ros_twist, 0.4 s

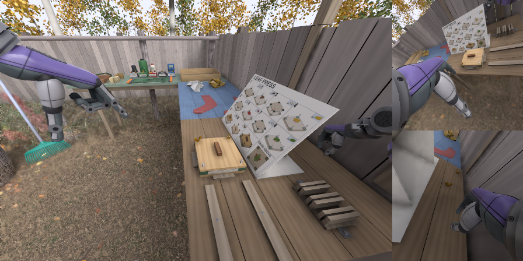R 575 -501 57, -1 1 -100, 98 -18 -1, 16, tips 15 25 124, 15 68 126, 6 44 74, -10 40 66. L 425 207 270, 0 0 -100, -72 69 0, 72, tips 15 13 123, 15 -106 124, 6 -44 74, -10 -40 66. Base. Head 0 35. Camera 196 0 412, 82 0 -57, 0 -100 0

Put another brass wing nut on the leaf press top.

right_twist: {linear: {x: 0.025, y: 0.003, z: 0.000}, angular: {x: 0.00, y: 0.00, z: -0.01}}
right_gripper: {position: 0.016}
right_thumb: {thumb_x: 0.000, thumb_y: 0.000, thumb_z: 0.000}
right_index: {index_x: 0.000, index_y: 0.000, index_z: 0.000}
right_middle: {middle_x: 0.000, middle_y: 0.000, middle_z: 0.000}
right_ring: {ring_x: 0.000, ring_y: 0.000, ring_z: 0.000}
left_twist: {linear: {x: 0.000, y: 0.000, z: 0.000}, angular: {x: 0.00, y: 0.00, z: 0.00}}
left_gripper: {position: 0.072}
left_thumb: {thumb_x: 0.000, thumb_y: 0.000, thumb_z: 0.000}
left_index: {index_x: 0.000, index_y: 0.000, index_z: 0.000}
left_middle: {middle_x: 0.000, middle_y: 0.000, middle_z: 0.000}
left_ring: {ring_x: 0.000, ring_y: 0.000, ring_z: 0.000}
cmd_vel: {linear: {x: 0.000, y: 0.000}, angular: {z: 0.000}}
head: {pan: 0.00, tilt: 0.00}
